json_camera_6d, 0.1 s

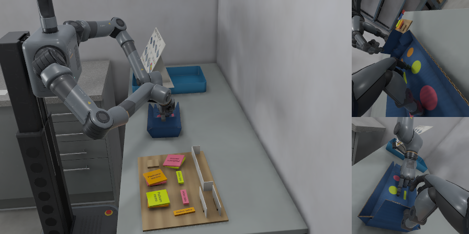R -49 -7 1725, 4 80 60, 21 -60 78, 33, tips 17 13 111, 27 80 112, 6 44 75, -13 40 67. L -50 4 1884, 33 81 48, -16 -45 88, 71, tips 17 12 122, 29 -108 123, 6 -44 75, -13 -40 67. Base. Camera 909, -3 -88 -47
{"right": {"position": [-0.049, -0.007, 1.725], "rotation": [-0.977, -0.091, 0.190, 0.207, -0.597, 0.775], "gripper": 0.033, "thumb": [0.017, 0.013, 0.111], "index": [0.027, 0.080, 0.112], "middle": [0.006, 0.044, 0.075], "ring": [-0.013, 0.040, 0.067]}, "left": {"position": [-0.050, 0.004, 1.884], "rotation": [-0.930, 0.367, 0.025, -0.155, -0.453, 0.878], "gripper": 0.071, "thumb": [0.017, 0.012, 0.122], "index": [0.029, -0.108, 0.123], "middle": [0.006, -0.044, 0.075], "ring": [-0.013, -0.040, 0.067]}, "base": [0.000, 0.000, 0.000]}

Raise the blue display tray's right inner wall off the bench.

{"right": {"position": [-0.045, -0.005, 1.727], "rotation": [-0.977, -0.094, 0.189, 0.207, -0.596, 0.776], "gripper": 0.033, "thumb": [0.017, 0.012, 0.111], "index": [0.027, 0.080, 0.112], "middle": [0.006, 0.044, 0.075], "ring": [-0.013, 0.040, 0.067]}, "left": {"position": [-0.048, 0.016, 1.897], "rotation": [-0.932, 0.363, 0.010, -0.173, -0.468, 0.866], "gripper": 0.056, "thumb": [0.024, 0.008, 0.122], "index": [0.029, -0.106, 0.123], "middle": [0.006, -0.044, 0.075], "ring": [-0.013, -0.040, 0.067]}, "base": [0.000, 0.000, 0.000]}
